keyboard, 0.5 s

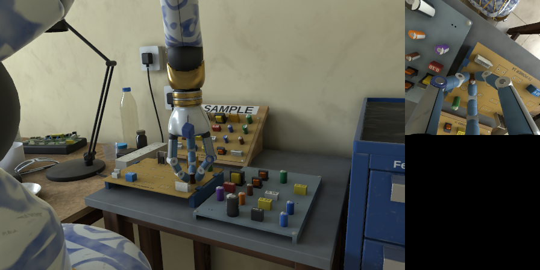R -34 240 615, 0 100 -1, -88 0 48, 14, tips 0 -15 146, 12 6 147, -14 8 146. Base. Camera 277, -1 24 97, 100 5 0

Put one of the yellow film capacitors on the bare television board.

> z18 thumb 0 -7 -1 index 8 5 -1 middle -5 3 0
